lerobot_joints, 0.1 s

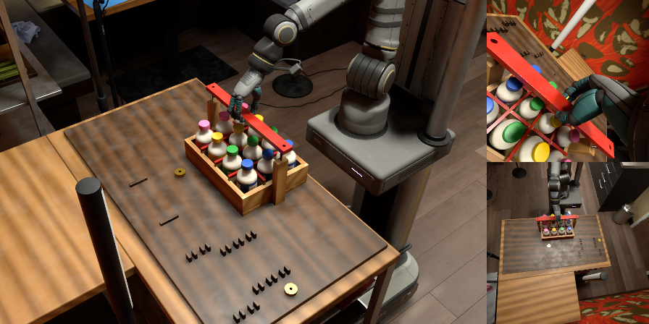R joints -16 -20 -32 131 1 31 -18, 404 -77 200, 0 0 -100, 100 1 0, 23, tips 12 20 104, 20 56 105, 5 57 105. Torso joints 524. Base. Camera 994 734 977, -43 -59 -68, -81 58 0
{"j1.pos": -16.4, "j2.pos": -20.1, "j3.pos": -32.1, "j4.pos": 131.0, "j5.pos": 0.7, "j6.pos": 30.7, "j7.pos": -18.4, "grip.pos": 29, "thumb_x.pos": 12.3, "thumb_y.pos": 20.4, "thumb_z.pos": 104.2, "index_x.pos": 20.3, "index_y.pos": 56.3, "index_z.pos": 105.2, "middle_x.pos": 5.5, "middle_y.pos": 56.6, "middle_z.pos": 104.9, "t1.pos": 523.6, "forward.pos": 0.0, "left.pos": 0.0, "turn_left.pos": 0.0}

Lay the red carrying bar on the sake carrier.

{"j1.pos": -16.5, "j2.pos": -18.9, "j3.pos": -32.8, "j4.pos": 131.5, "j5.pos": 1.3, "j6.pos": 29.4, "j7.pos": -18.3, "grip.pos": 11, "thumb_x.pos": 12.9, "thumb_y.pos": 32.4, "thumb_z.pos": 101.2, "index_x.pos": 18.9, "index_y.pos": 50.7, "index_z.pos": 103.3, "middle_x.pos": 4.9, "middle_y.pos": 50.9, "middle_z.pos": 102.9, "t1.pos": 523.6, "forward.pos": 0.0, "left.pos": -0.1, "turn_left.pos": 0.0}
